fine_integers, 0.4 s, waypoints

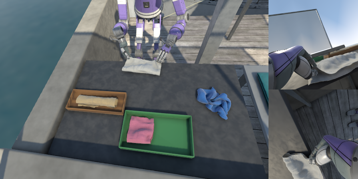R 525 -103 820, 80 56 -21, -17 -12 -98, 0, tips 14 39 125, 20 50 126, 5 51 126, -13 47 122. L 545 135 834, 67 -42 -61, -67 1 -74, 8, tips 15 -36 124, 21 -58 126, 4 -58 125, -13 -58 121. Base. Camera 1306 151 1647, -51 -17 -85, -15 98 -11
52511,-10290,81981,-16256,8430,-6895,0,1431,3912,12520,2039,5016,12556,520,5145,12593,-1287,4704,12199,54488,13507,83365,-16328,20117,-12101,751,1457,-3560,12417,2076,-5796,12550,397,-5826,12534,-1276,-5841,12147,0,0,0

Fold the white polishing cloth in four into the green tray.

52512,-10288,81992,-16258,8432,-6892,0,1904,7147,10987,1874,3202,11656,508,4156,12068,-1286,4751,12199,54485,13498,83507,-16328,20118,-12098,1405,1501,-3142,12417,2076,-6096,12550,397,-6126,12534,-1277,-6254,12148,6,6,0
